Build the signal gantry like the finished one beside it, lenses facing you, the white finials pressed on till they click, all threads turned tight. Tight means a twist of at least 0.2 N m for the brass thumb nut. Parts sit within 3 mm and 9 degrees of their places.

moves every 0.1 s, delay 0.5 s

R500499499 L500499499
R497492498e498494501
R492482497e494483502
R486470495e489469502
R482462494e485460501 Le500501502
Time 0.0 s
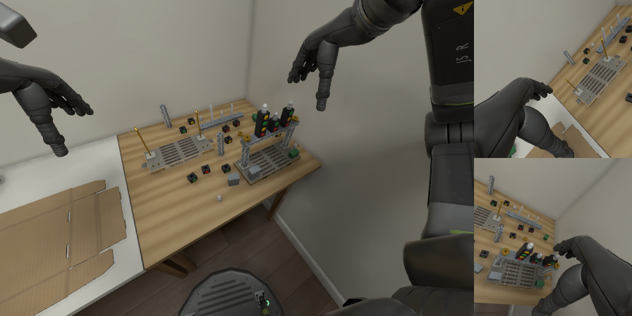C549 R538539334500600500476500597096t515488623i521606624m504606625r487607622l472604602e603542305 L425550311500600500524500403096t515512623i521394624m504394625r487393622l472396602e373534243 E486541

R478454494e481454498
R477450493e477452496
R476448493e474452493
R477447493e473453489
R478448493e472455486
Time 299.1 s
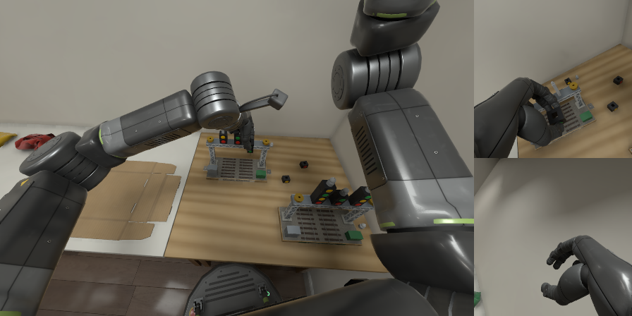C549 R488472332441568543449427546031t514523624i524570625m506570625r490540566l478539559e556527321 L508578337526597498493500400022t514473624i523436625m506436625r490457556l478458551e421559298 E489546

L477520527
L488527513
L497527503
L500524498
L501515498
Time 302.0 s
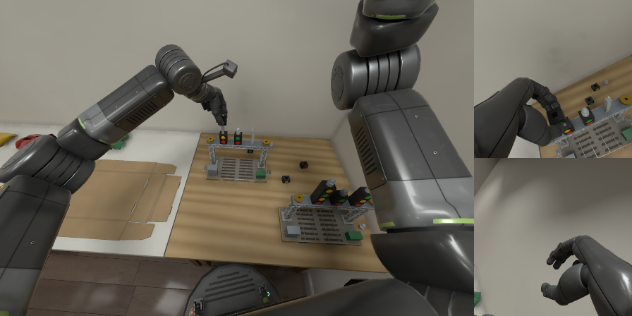C549 R488473332441568543449427546031t514523624i524570625m506570625r490540566l478539559e556527321 L488580362526597497494498400022t515473624i523436625m506436625r490457556l478458551e414560295 E489546

L500499499
hold
L500504499
L500513499
L500519499e497509498
L500517499e497507498
L500513499
L500511498
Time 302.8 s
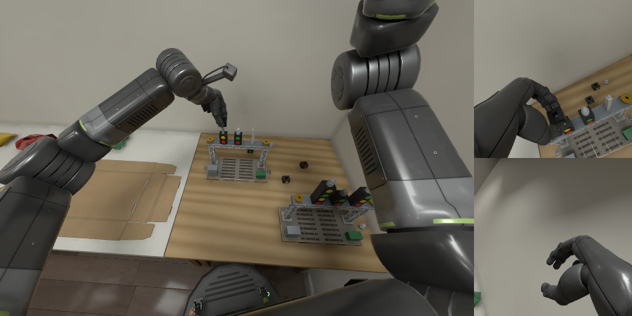C549 R488473332441568543449427546031t514523624i524570625m506570625r490540566l478539559e556527321 L488581362526597497494498400022t515473625i523436625m507436625r490457556l478458551e414561295 E489546

L500507498
hold
L500500499
hold
hold
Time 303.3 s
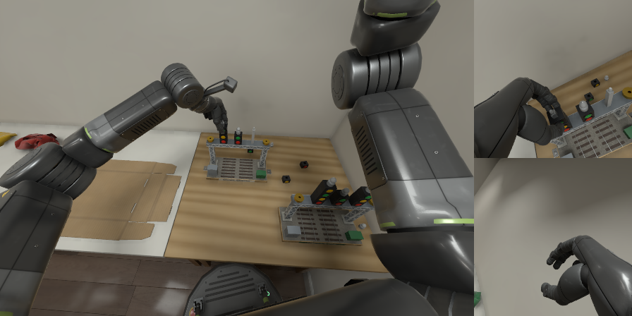C549 R488472332441568543449427546031t514523624i524570625m506570625r490540566l478539559e556527320 L488588362526597497494498400022t515473625i523436625m507436625r490457556l478458551e413564294 E489546

hold
Re519493497
Re535489494
Re542484490
Re538482487
Re536482485
Re533482483
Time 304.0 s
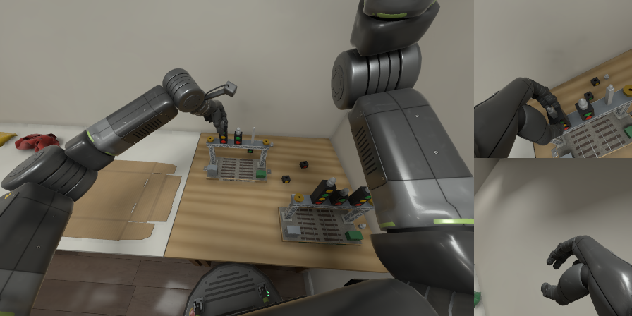C549 R488472332441568543449427546031t514523624i524570625m506570625r490540566l478539559e556527321 L488590362526597497494499400021t515473625i523436625m507436625r490457556l478458551e413565294 E489546

Re531481481
Re528480479
Re525480478
Re522480477 Lt501480493
Re520480476
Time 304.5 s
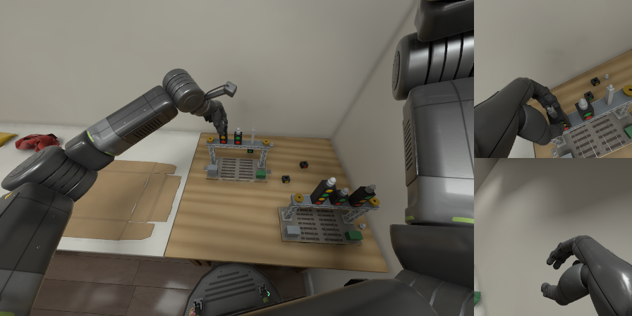C549 R488472332441569543449427546031t514523624i524570625m506570625r490540566l478539559e574519315 L488590362526597497494499400021t515473625i523436625m507436625r490457556l478458551e413565294 E489546

Re517480475
Re515480474
Re512481474
Re510481474
Re508481473
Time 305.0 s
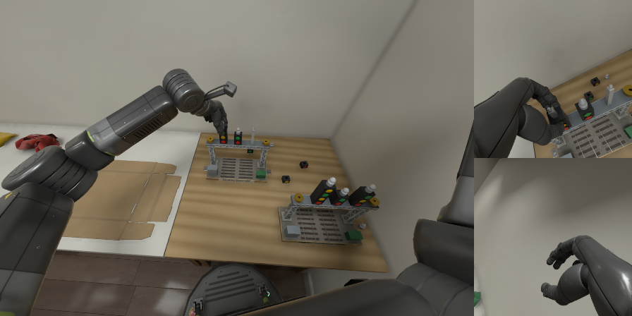C549 R488472332441568543449427546031t514523624i524570625m506570625r490540566l478539559e588509305 L488590362526597497494498400021t515473624i523436625m507437625r490457556l478458551e413566294 E489546

Re506482474
hold
hold
hold
hold
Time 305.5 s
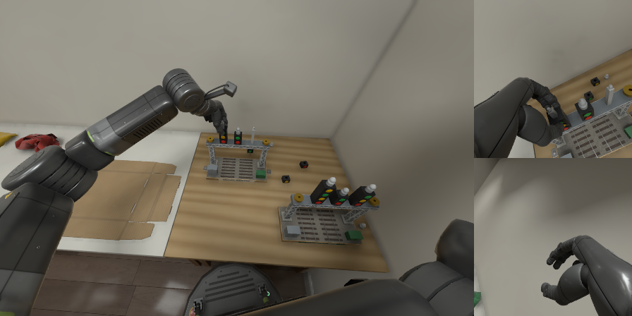C549 R488472332441568543449427546031t514523624i524570625m506570625r490540566l478539559e595499291 L488590362526597497494498400021t515473624i523436625m507437625r490457556l478458551e413566294 E489546

hold
R500500510498501500500t501497500i500504500m500504500e497498501 Lt501487497i499507498m499506498
R500501524497503499500t501491500i500509500m500509500 L499499498t500497500i500502500m500502500
R500506538495505499500i500509500 Lt500501500i500499500m500499500
R499513544494506499500t500494500 L499499498t500501500i500499500m500499500
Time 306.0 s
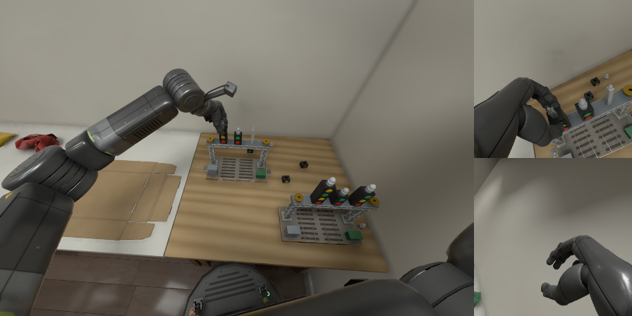C549 R488472332441568543449427546031t514523624i524570625m506570625r490540566l478539559e597494285 L488590363526597497494498400021t515473624i523437625m507437625r490457556l478458551e413565294 E489546

R499523547493506499500 Lt500502499i500498499m500498499
R498531545493507499500e488506515 L500497498t500502500i500498500m500498500
R498539541493507499500e490505512 L500488499t500505500i500493500m500493500r500501502l500501501
R498543535493507499500 L500477499t500503500i500494500m500494500r500504504l501502505
R499547531492507498500 L499465498i500496500m500496500r500501505l500501503
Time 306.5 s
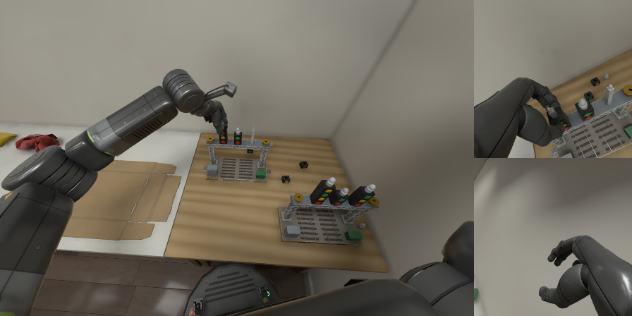C549 R488475343444571542451430552047t515516624i524578625m506578626r490540566l478539559e594494287 L488590362526597497494499400025t515475624i524435626m507435626r490457556l478458551e412566294 E489546

R501550529492508498500 L497461495r500501503l501502505
R503551526493508499500e496510511 L488468482r500499504l500500503
R505553524493507499500e498510510 L478480468l500500503
R507553520493507499500e499511510 L471497458r500499503l500500502
R510552517493507498500e501513510 L470508456r500500502
